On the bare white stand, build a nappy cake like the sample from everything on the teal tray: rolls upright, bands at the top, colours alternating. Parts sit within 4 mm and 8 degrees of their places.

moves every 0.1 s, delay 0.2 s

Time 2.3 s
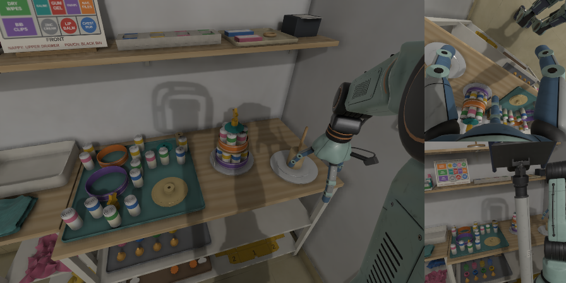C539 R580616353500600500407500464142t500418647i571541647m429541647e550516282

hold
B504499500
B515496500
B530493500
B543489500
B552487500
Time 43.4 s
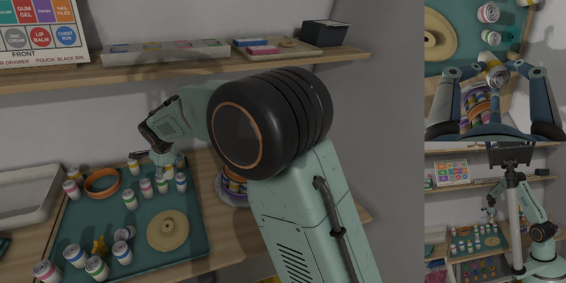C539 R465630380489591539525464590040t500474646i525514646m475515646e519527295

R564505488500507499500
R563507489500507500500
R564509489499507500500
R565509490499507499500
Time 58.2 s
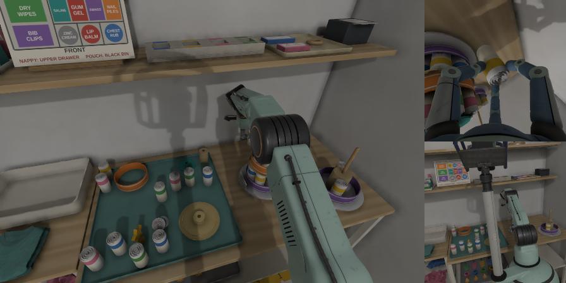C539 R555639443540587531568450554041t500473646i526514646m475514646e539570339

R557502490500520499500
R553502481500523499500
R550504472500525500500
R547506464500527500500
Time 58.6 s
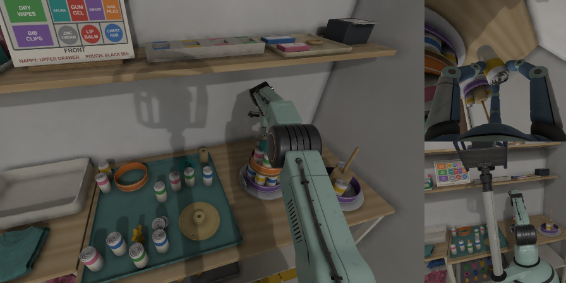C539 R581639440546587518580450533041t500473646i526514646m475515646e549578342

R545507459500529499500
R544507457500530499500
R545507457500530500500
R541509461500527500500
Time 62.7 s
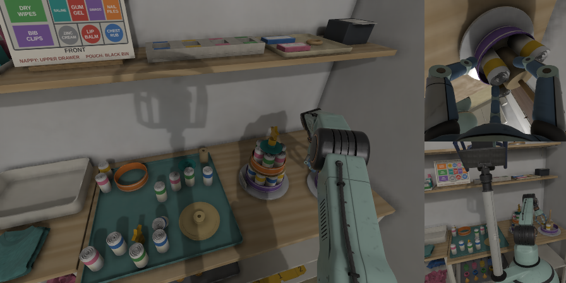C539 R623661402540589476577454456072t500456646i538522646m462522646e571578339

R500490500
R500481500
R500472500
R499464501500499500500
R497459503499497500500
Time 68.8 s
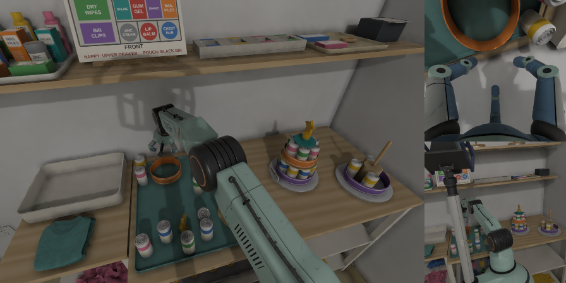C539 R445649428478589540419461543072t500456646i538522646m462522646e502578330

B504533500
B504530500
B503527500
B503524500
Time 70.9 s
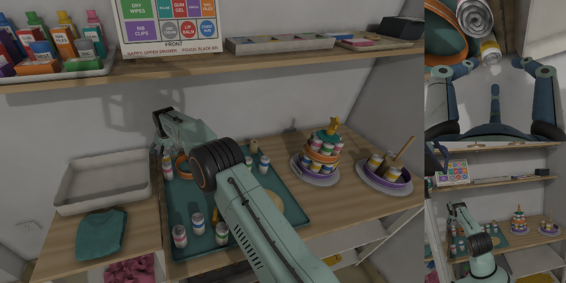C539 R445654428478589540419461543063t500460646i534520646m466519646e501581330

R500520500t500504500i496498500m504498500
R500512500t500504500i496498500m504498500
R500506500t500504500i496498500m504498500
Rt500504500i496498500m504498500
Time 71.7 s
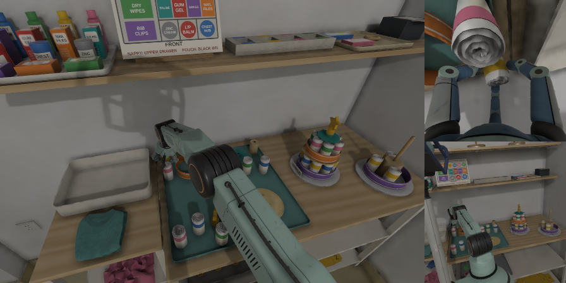C539 R445665428478589540419461543045t500470646i527516646m474515647e501586331

R500496500t500508497i489494496m511493495
R500491500t500509497i487493495m512492495
R501482500m511494496
R503476499
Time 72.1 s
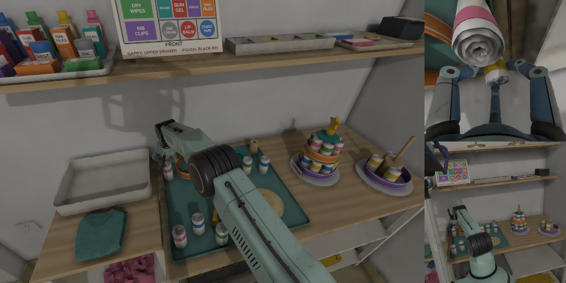C539 R445664428478589540419461543042t500471646i526515646m476514646e501584331

R510470497
R518468495
R529469492
R539472489
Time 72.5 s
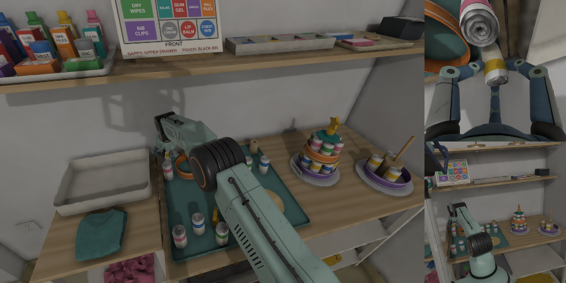C539 R448653427478589540419461543041t500471646i525514646m476513646e504573329

R549477486
R557481484
R560483484
R560483483
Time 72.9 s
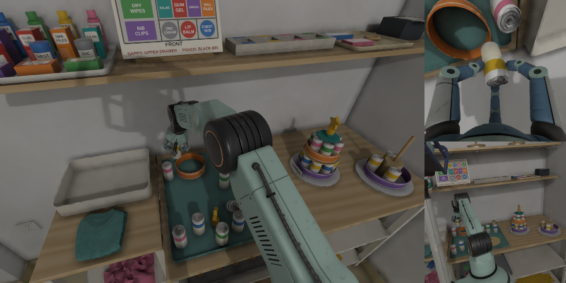C539 R466642422478589540419460543041t500471646i525514646m476513646e516552323

R560483483
R560484483
R561484483499499499500
R562483483
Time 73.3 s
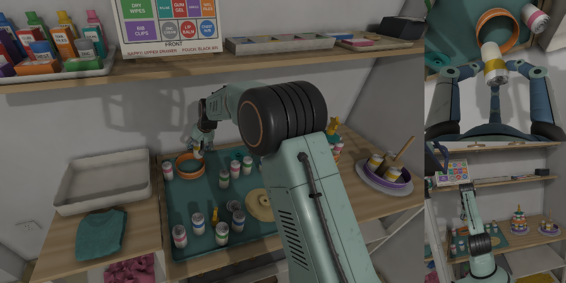C539 R492634414478589540419460543041t500471646i525514646m476513646e529537314

R560483483
R561483483499500500500
R560484483
R561484483
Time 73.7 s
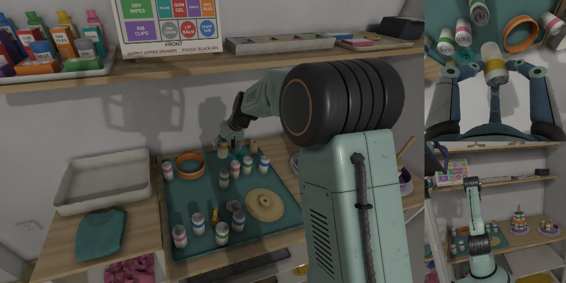C539 R519627406478589540418461542041t500471646i525514646m476513646e540528305

R561484484
R560484484
R560484483
R560484483
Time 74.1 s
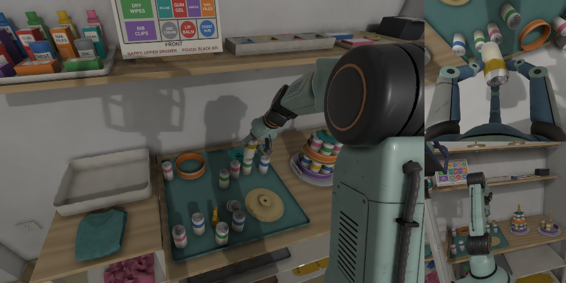C539 R545620399477589540419460542041t500471646i525514646m476513646e549523297

R560484483
R556485485
R548487487
R538490490
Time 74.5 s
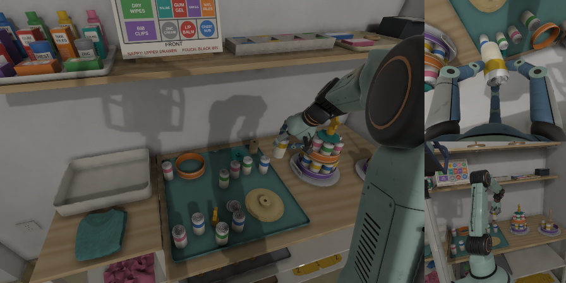C539 R571613391477589540419460542041t500471646i525514646m476513646e556521293

R525493493
R516496496
R507498498
hold
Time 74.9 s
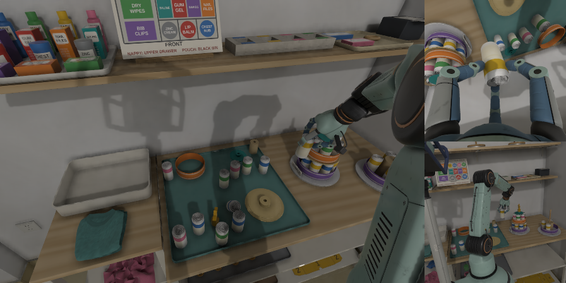C539 R585608387477589539419460542041t500471646i525514646m476513646e559521292

R500500500
hold
hold
R500500500500499500500 B500498500
B499495500
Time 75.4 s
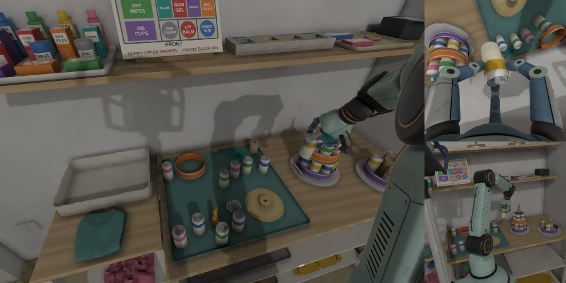C539 R586608387477589539418461542041t500471646i525514646m476513646e560521292

B499492500
B499488500
B498485500
Rt500509497i489493496m510496497 B498482499
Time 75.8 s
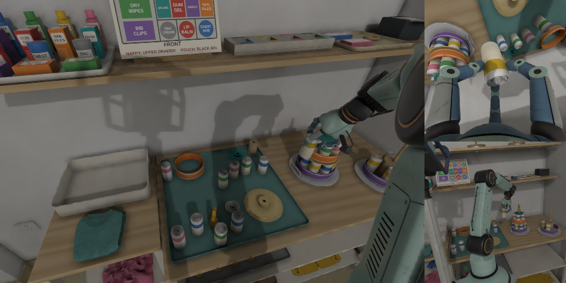C539 R586608387477589539418461542041t500471646i525514646m476513646e561521293

B497479499
B497476500
B497474500
B497472499
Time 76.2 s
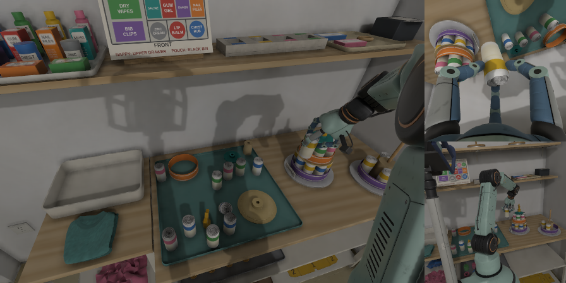C539 R586608387477589539418461542041t500471646i526514646m476514646e561521293

B496469499
B496467500
B496465500
B495464499
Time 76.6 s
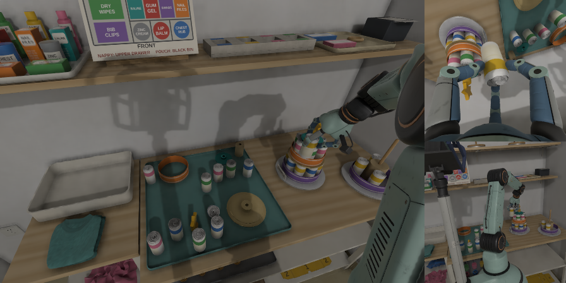C539 R586608387477589539418461542041t500471646i526514646m476514646e562521293

B495463499
B495462499
B495461500
B495461500
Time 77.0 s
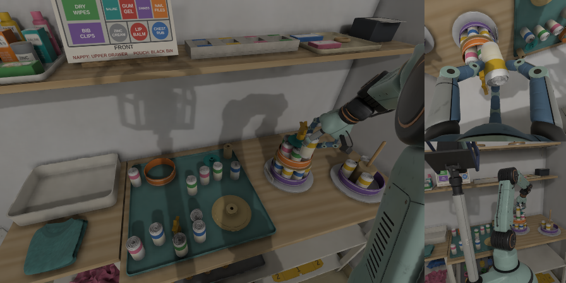C539 R586608387477589539418461542041t500471646i526514646m476514646e562522293

B496461499
B496461499
B495462499
Ri488495496m509494497 B495462500
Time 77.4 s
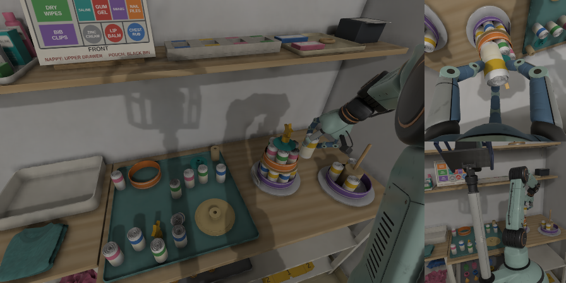C539 R586608387477589539418461542041t500471646i526514646m476514646e562521293

B495464500
B496465499
B496467499
B496469499
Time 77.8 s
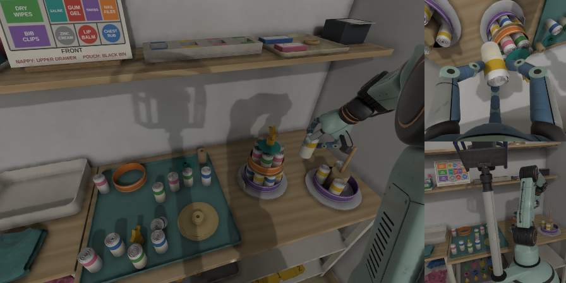C539 R586608387477589539418461542041t500471646i525515646m476513646e561522293

B496472500
B497474500
Ri489493496m511495496 B497476500
B498479499
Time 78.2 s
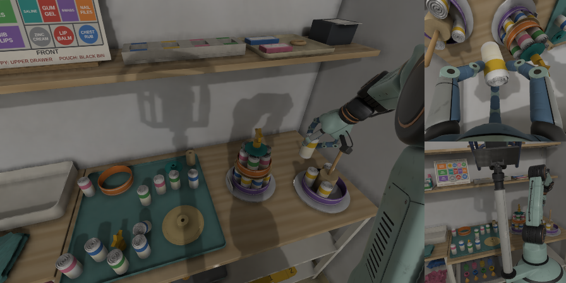C539 R586608387477589539418460542041t500471646i525515646m476513646e561522293

B498482499
B498485500
B498488500
B499492500
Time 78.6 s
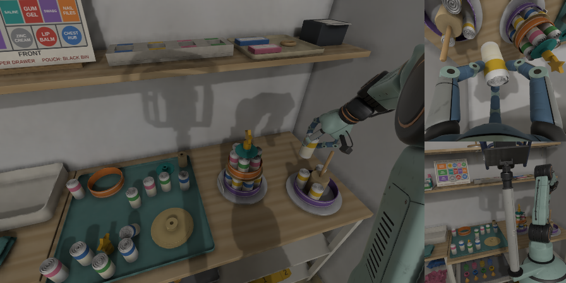C539 R586608387477589539418461542041t500471646i525514646m476514646e560522292

B500495500
hold
hold
hold
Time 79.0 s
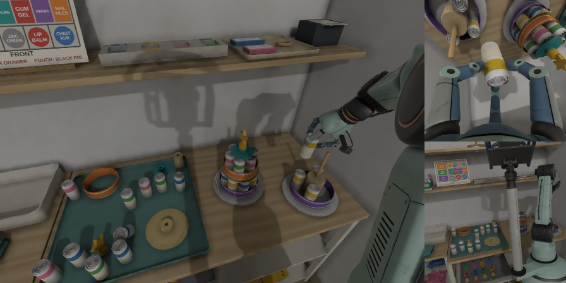C539 R586608387477589539418461542041t500471646i525514646m476514646e560522292

hold
hold
R501501500
R504503497
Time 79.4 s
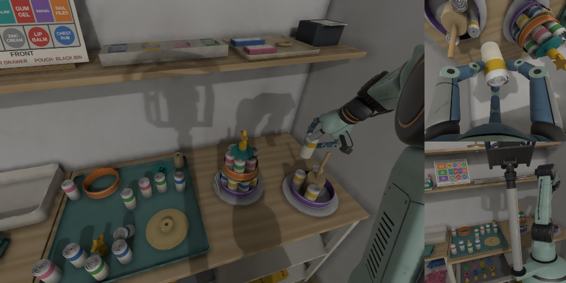C539 R586608387477589539418461542041t500471646i525514646m476514646e560522292

R509507493
R517513488
R526519482
R535526476
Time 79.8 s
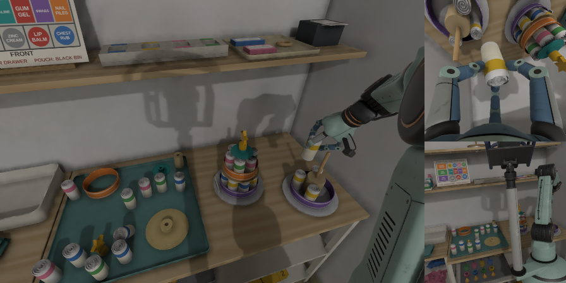C539 R590612384477589539418460542041t500471646i525514646m476514646e561522292

R541531471
R544534470
R544535473
R537535484499499500500
